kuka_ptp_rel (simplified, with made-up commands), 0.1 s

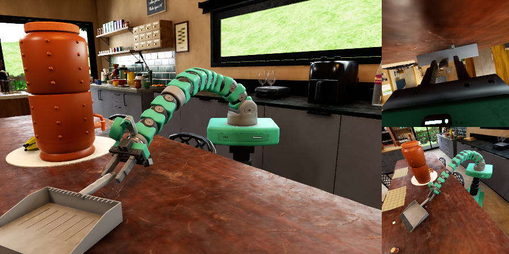R joints 65 24 -26 9 70 2 -58, 835 -404 52, 85 -25 -47, 28 96 0, 40. Torso joints 243. Camera 1514 -84 349, -97 -13 -22, -13 99 -2

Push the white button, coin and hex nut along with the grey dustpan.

GRIP(35.8)
